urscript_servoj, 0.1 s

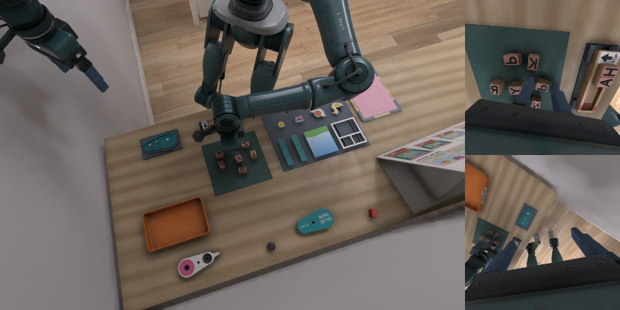R joints 93 12 -62 58 77 -115 44, 567 -103 1104, 0 0 -100, 0 -100 0, 110. L joints 64 45 -78 98 -109 86 0, 458 210 827, 0 0 -100, -79 -61 0, 34. Torso joints 390. Base. Camera 707 397 1532, -30 -22 -93, -50 87 -4
servoj([1.6186, 0.2131, -1.0885, 1.0144, 1.3371, -2.0107, 0.7606]) # right
rq_move(0) # right
servoj([1.1094, 0.7831, -1.3648, 1.7179, -1.9090, 1.4979, 0.0005]) # left
rq_move(176) # left
set_torso([0.390])
set_base([0.000, 0.000, 0.0000])

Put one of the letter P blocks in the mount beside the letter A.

rq_move(222) # left
set_base([0.000, 0.000, -0.0002])
